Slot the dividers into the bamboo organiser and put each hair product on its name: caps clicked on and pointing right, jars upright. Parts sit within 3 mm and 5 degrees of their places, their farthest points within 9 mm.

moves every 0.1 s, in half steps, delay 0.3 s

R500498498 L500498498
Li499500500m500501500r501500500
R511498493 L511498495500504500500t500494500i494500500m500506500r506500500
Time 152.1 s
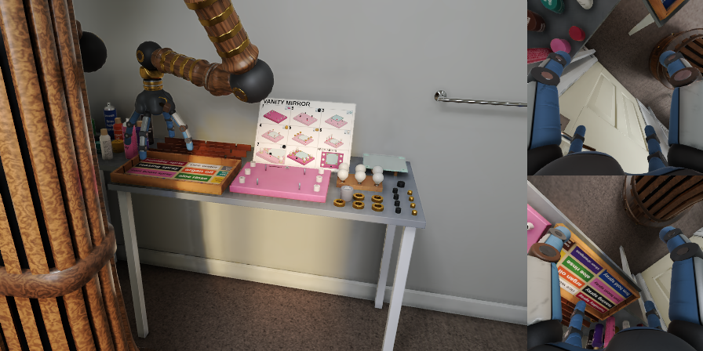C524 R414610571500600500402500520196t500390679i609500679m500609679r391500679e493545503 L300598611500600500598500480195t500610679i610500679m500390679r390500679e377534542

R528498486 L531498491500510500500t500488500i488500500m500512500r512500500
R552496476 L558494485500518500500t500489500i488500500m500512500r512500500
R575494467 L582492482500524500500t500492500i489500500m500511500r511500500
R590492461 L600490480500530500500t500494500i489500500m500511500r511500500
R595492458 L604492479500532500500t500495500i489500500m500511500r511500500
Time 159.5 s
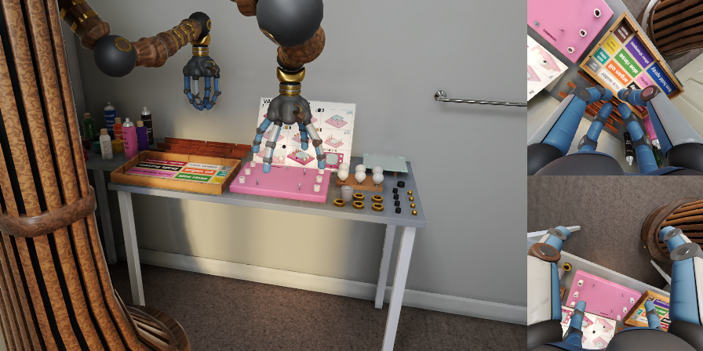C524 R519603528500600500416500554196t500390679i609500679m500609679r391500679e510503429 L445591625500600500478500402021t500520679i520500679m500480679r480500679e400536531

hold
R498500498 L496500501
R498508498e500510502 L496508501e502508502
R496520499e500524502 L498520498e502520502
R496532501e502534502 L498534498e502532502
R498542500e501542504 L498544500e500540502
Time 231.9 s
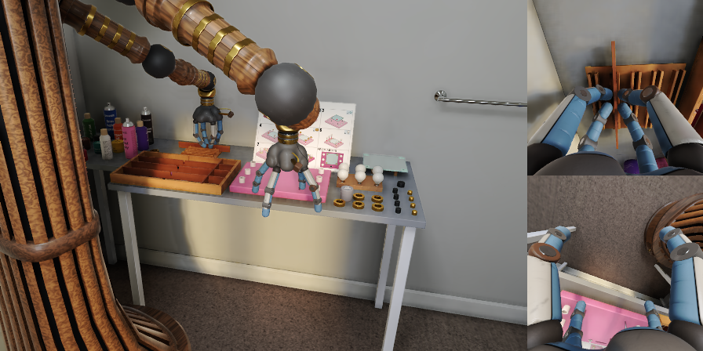C524 R519637528500600500416500554196t500390679i609500679m500609679r391500679e509537428 L440652689500600499550499413021t500520679i520500679m501480679r480500679e413548595

Lt500494500i495500500r505500500
Lt500499499i495500500m500502499r506500500
Lt500497499i498500499m500504498r502500499
Lt500489494i486500492m500517491r514500492
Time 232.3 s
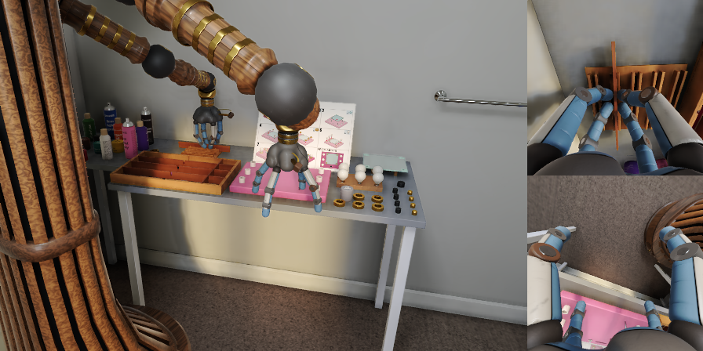C524 R519637528500600500416500554196t500390679i609500679m500609679r391500679e509537428 L440652689500600499550499413016t500517680i518500679m500482680r482500679e413548595

Lt500480489i473500482m499529482r526499482
Lt500476484i465502474m499535475r533499475
Lt500478485i467502475m498531477r531498477
Li468503476r529498478
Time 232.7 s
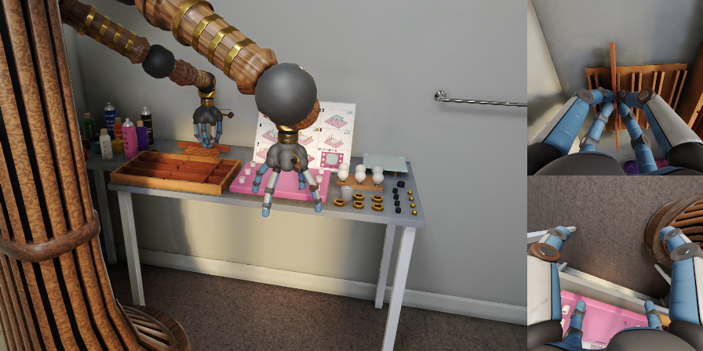C524 R519637528500600500416500554196t500390679i609500679m500609679r391500679e510537428 L440652689500600499550499413009t500514679i515499679m501485679r486501678e413548595

hold
Li468504476
hold
hold
hold
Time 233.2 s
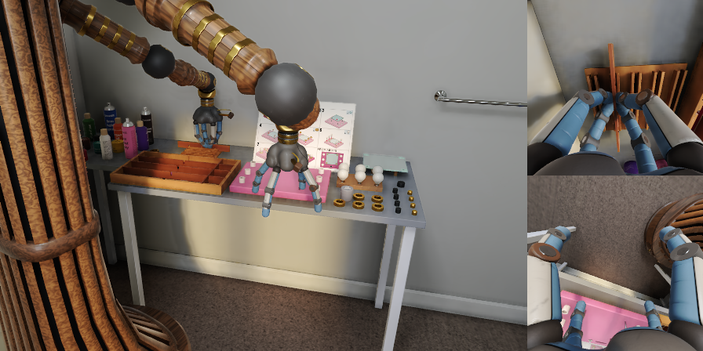C524 R519637528500600500416500554196t500390679i609500679m500609679r391500679e509537428 L440652689500600499550499413004t500512678i513498677m501488677r488502677e413548595

Li468505476m498530478r529497479
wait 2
L498478498
L497460496500502500500i468506475r529496478
L494456487500514500500
L488464476500526500500
L484474462500532498500
L480484449498536498500e510514446
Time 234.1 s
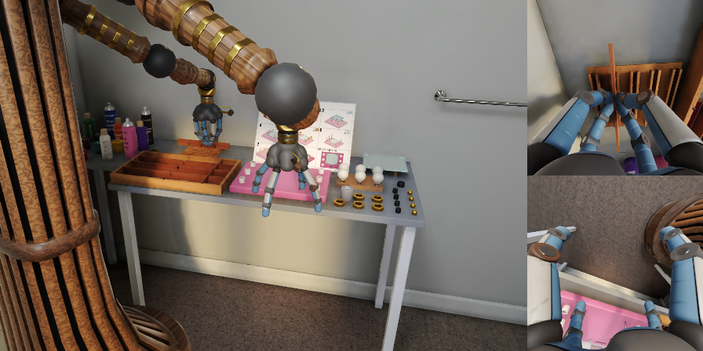C524 R519637528500600500416500554196t500390679i609500679m500609679r391500679e509537428 L440648689500600499550499413004t500512678i513498677m501488677r488502677e414547593

L477490441498536500500i468507475m497530478r528495479e506518438
L478494437500536500500e500524435
L476498435500536500500e494526434
L476496435498536500500t501478485i468508475
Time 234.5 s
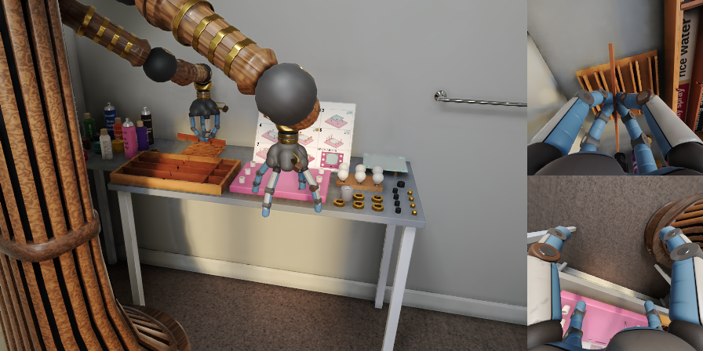C524 R519637528500600500416500554196t500390679i609500679m500609679r391500679e510537428 L437642681501600499528499404004t500512678i513498677m501488677r488501677e417549582

L475498433498536500500
L478498435498536500500
L476498435498534500500
L475496433498534500500t501478485i467509475m497529479
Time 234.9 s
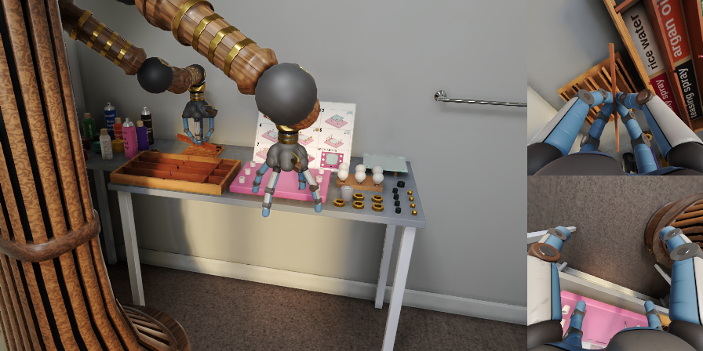C524 R519637528500600500416500554196t500390679i609500679m500609679r391500679e510537428 L432641667501600499500499400004t500512678i513499677m501488677r488501677e416555566

L475496433498536500500e477526441
L476498435498536500500e473524442
L478498435498536500500e467526444
L478498435498536500500t501478485i468510475m496529479r528494479e463526445
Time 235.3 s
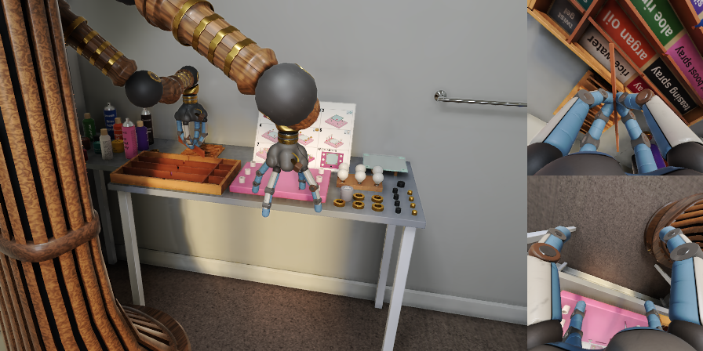C524 R519637528500600500416500554196t500390679i609500679m500609679r391500679e510537429 L427641652501600499473499404004t500512678i513499677m501488677r488501677e411563550

L476498435498536498500e459524446
L475496433498536498500e457524446
L476498435498536500500e455522448
L478500437498534500500e456518450
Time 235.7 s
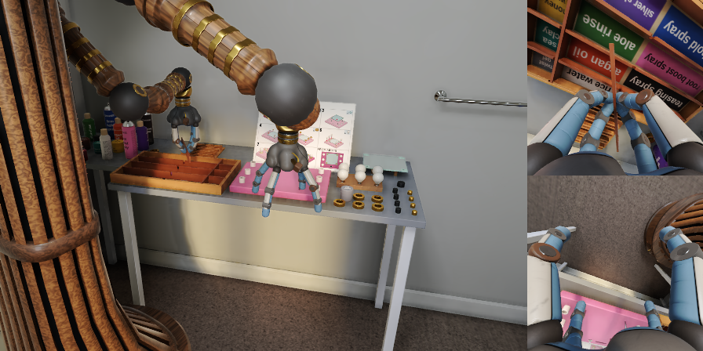C524 R519637528500600500416500554196t500390679i609500679m500609679r391500679e510537429 L423640638501600499447499415004t500512678i513499677m501488677r488501677e403569536

L479502441498532500500t501478484i468511474r528493479e472504450
L479504447498532500500t501478484e491490453
L486508464498524500500t501478484e501486467
L493510481498516500500t501478485e504490485
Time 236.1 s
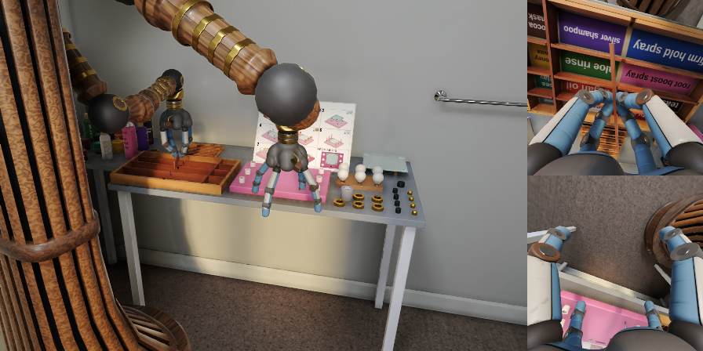C524 R519637528500600500416500555196t500390679i609500679m500609679r391500679e510537429 L418640624501600499426500433004t500512678i513499677m501488677r488501677e392574524

L495508493498508500500t501478485i467512475e505494495
Lt501478485
Lt501478485
Lt501478485i467512474m495529480
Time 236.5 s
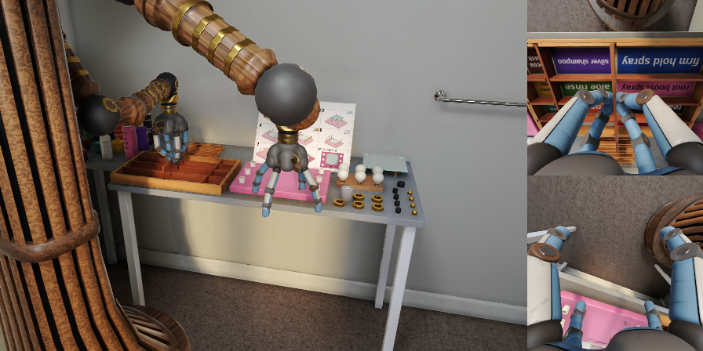C524 R519637528500600500416500554196t500390679i609500679m500609679r391500679e510537429 L415641615501600498415500448004t500512677i513499677m501488677r488501677e390572516

Lt501478485
Lt502478485
Lt502478485i467513474m495528480r528492480
Lt502478485
Lt502478485
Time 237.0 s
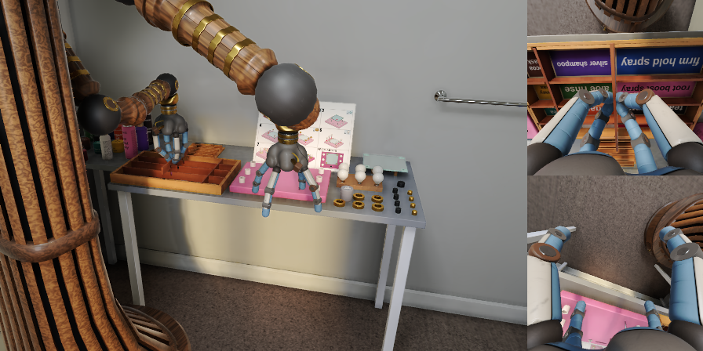C524 R519637528500600500416500554196t500390679i609500679m500609679r391500679e510537429 L415642615501600497414500449004t500512677i513499677m501488677r488501677e391572516

Lt502478485
Lt502478484
Lt502478484i467513473
Lt502478484
Lt502478484i467514473
Lt502478484
Lt502478484
Lt502477485r528491480
L498500500t502477485
L500508500500502500500t502477485m494527481e508494499
L500514498t502477485e514488500
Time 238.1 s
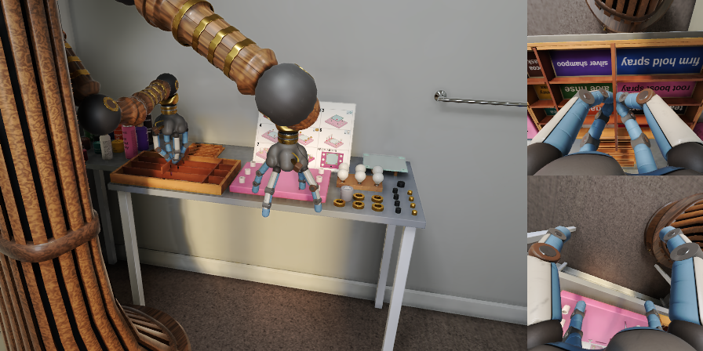C524 R519637528500600500416500554196t500390679i609500679m500609679r391500679e510537429 L415642615501600497414500449004t500512677i513499677m501488677r488501677e391572516

L500514498t502477485e518486499
L496510501t502477484i466515473e518486501
L494508501498500500500t502477484e513490504
L494506501t502477484e507498505
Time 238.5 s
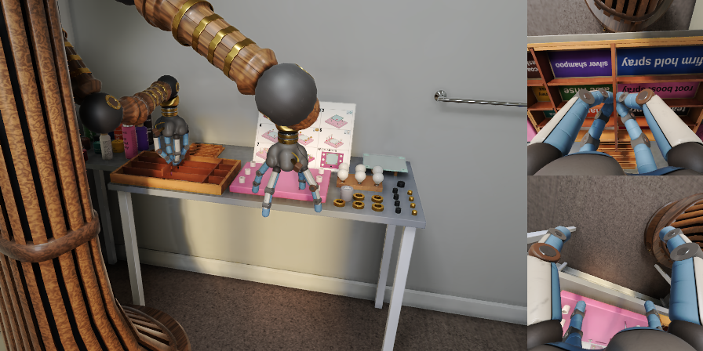C524 R519637528500600500416500554196t500390679i609500679m500609679r391500679e510537429 L416644615501600497414499450004t500512678i513499677m501488677r488501677e392570516

L496504503t502477484e501502504
L499502504502500500500t502477484i466515472
L498502502504500499500t502477484
L498504498504500497500t502477484
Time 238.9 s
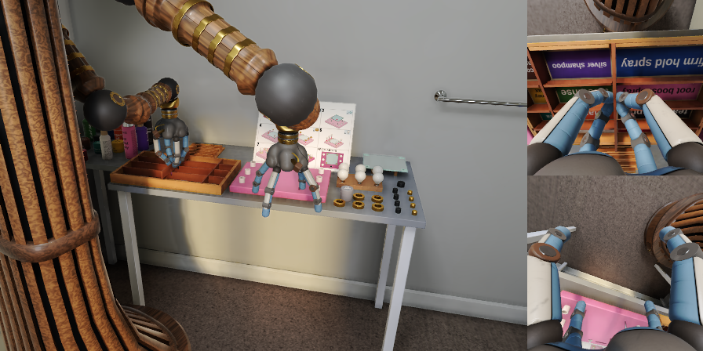C524 R519637528500600500416500554196t500390679i609500679m500609679r391500679e510537429 L415646615501600496414499450004t500512678i513500677m501488677r488501677e395569516

L500504498t502477484r528490480
L500502500504498499500t502477484
L500502500t502477484m493527481
L498502498504500499500t502477484
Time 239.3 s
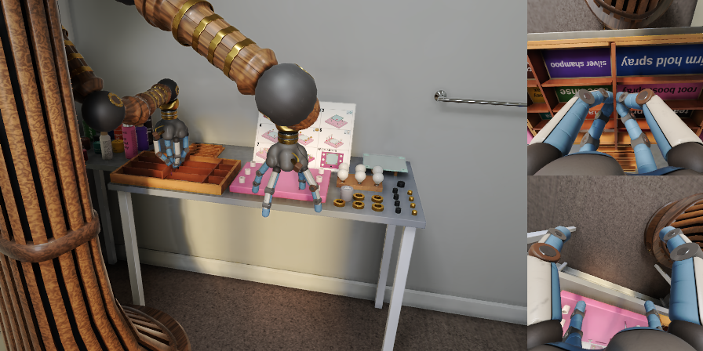C524 R519637528500600500416500554196t500390679i609500679m500609679r391500679e510537429 L415647616501600498414500450004t500512678i513500677m501488677r488501677e394569516

Lt502477484
Lt502477484
L496500501t502477483
Lt503477484
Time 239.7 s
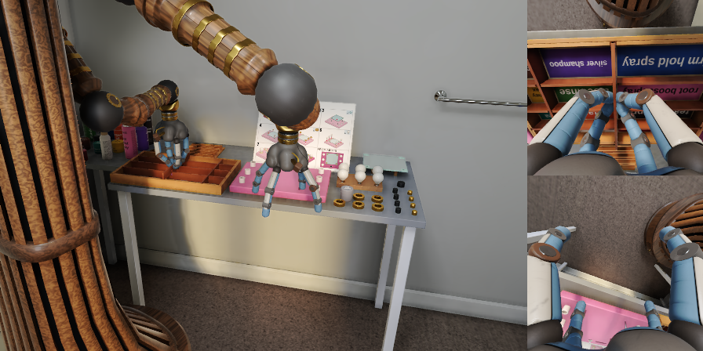C524 R519637528500600500416500554196t500390679i609500679m500609679r391500679e510537429 L416647616502600500414501449004t500512678i513500677m501488677r488501677e393569514

Lt503477484
Lt503477484
Lt503477484
Lt503477484
Lt503477484m493526482
Lt503477484
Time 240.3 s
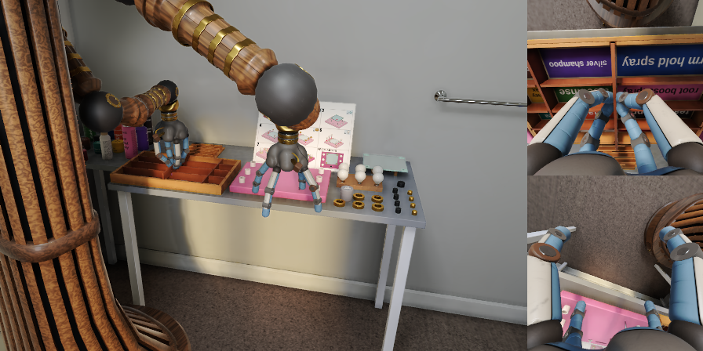C524 R519637528500600500416500554196t500390679i609500679m500609679r391500679e510537429 L415647616502600500414502449004t500512677i513499677m501488677r488501677e393569514

L498500500t503477484
L498508500t503477484
L498518500t503477484
L498522500t503477484m492526482
L498522500t503477484
L498522500t503477484
L498520500t503477484
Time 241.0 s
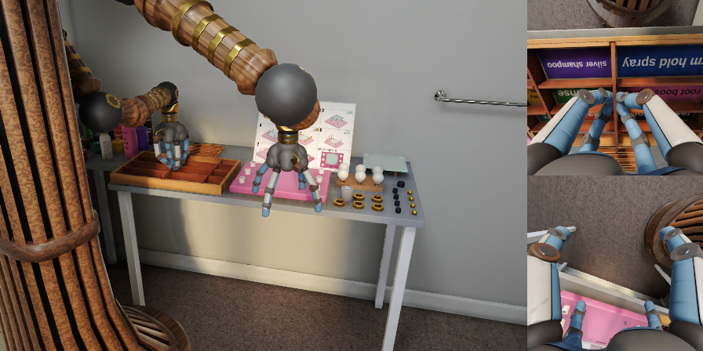C524 R519637528500600500416500554196t500390679i609500679m500609679r391500679e510537429 L415649616502600500414502449004t500512677i513500677m501488677r488501677e392570514

L496514499t500478485i469500477m499532476r530499477
hold
hold
hold
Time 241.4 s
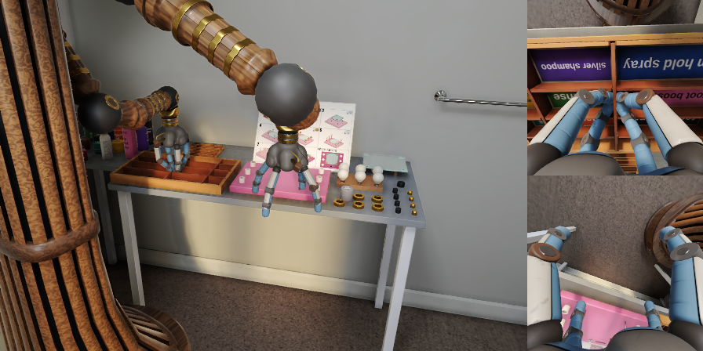C524 R519637528500600500416500554196t500390679i609500679m500609679r391500679e510537429 L416653616502600500414502449004t500512677i513500677m501488677r488501677e392570515

L498506498t500483489i476501483m499525483r523499484
L498500500t500494497i491500495m499509495r508499495
Lt500501500i501500500m500499500r499500500
L498500498t500501500r499500500
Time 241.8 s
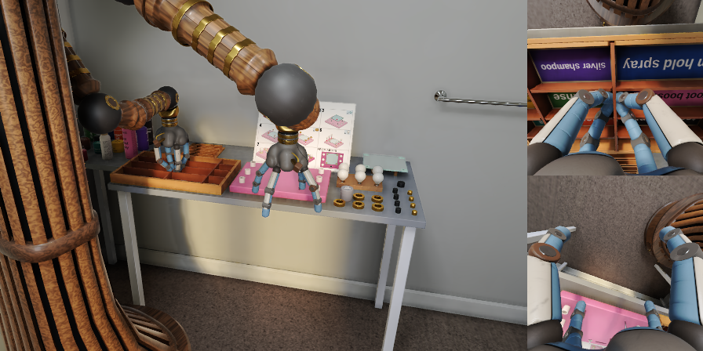C524 R519637528500600500416500554196t500390679i609500679m500609679r391500679e510537429 L415653616502600500414502449004t500512677i512498677m502488677r489502676e392571515

Lt500501499i501500499m500499499r499500499
Lt500502499i501500499m499498499r498499499
Li502501499
Lt500502500i502501500r498499500
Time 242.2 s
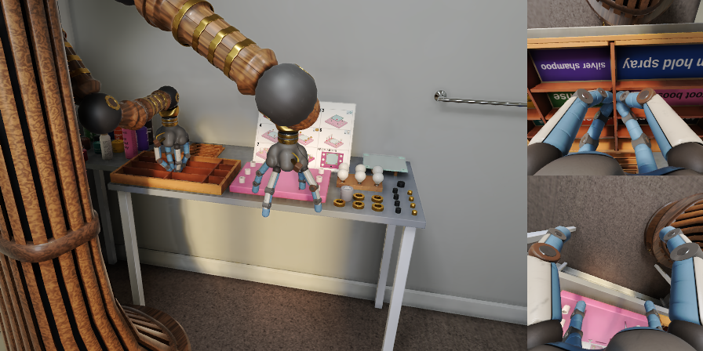C524 R519637528500600500416500554196t500390679i609500679m500609679r391500679e510537429 L416653616502600500414502449008t500514678i515498678m502486678r487502677e392571515

hold
Li503501501
hold
hold
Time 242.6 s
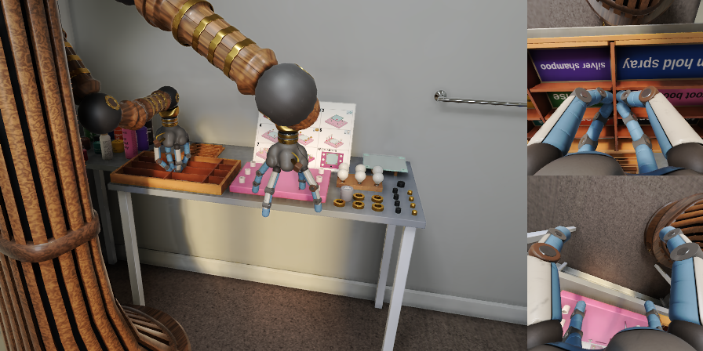C524 R519637528500600500416500554196t500390679i609500679m500609679r391500679e510537429 L416653616502600500414502449012t500516677i515498676m502484677r485502676e392571515

L498480498
L498456498i503501502r501500500
L498428500t500499500i500500501
L496408501t500501501i500500501m499498501r499500501e543460493
L490398504t500502501i500501501m499497502r497499502e562444494
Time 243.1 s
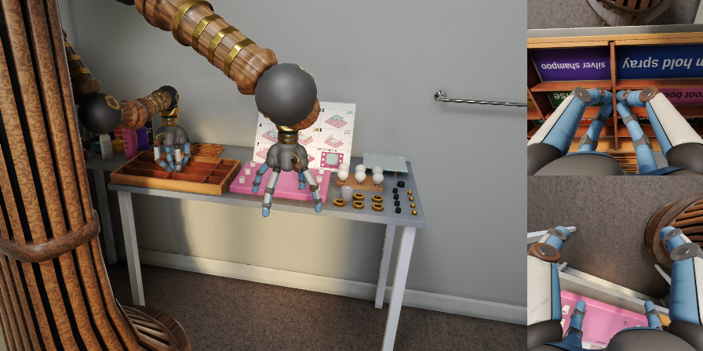C524 R519637528500600500416500554196t500390679i609500679m500609679r391500679e510537429 L415652616502600500414502449013t500517677i517498676m502484677r484501676e392570514

L483396507t500505501i504501501m499494502r494499502e561442501
L460406514t500510501i509501501m499490501r489499502e560440511
L439420522t500514500i514501500m499486500r485499500e556448524
L418444531498498502500t500517500i517500500m500483500r482500500e539476540
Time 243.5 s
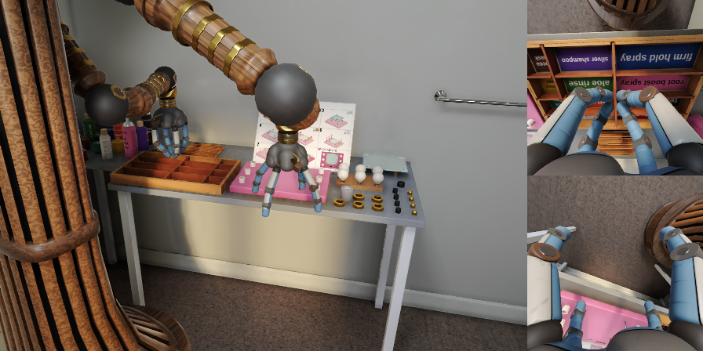C524 R519637528500600500416500554196t500390679i609500679m500609679r391500679e510537429 L415632616502600501414502449015t500517678i518499678m501483678r484501677e400563512

L403468538i513500500m500486500e539482553
L397486540e530494560
L397496539e512514565
L395500539e518504574
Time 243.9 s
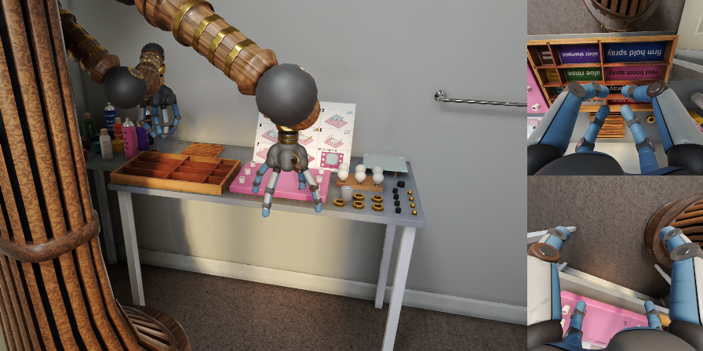C524 R519637528500600500416500554196t500390679i609500679m500609679r391500679e510537429 L406616619502600500414502449038t500530679i528500679m500472678r472500678e411553517

L397500539i501500500e521498582
L397498539e522492590
L397500539500498502500e513498595
L399500538e510492604
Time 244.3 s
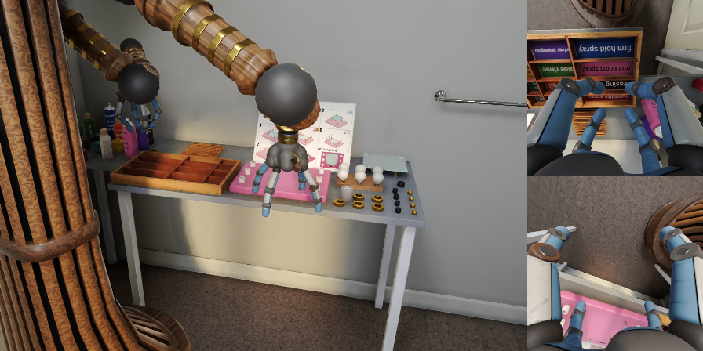C524 R519637528500600500416500554196t500390679i609500679m500609679r391500679e510537429 L383614628501600500414501449058t500539679i539500679m500461679r461500679e416553533

L397500539e496506602
L397500539e472526593
L397500539e457538588
L397500539e451538587
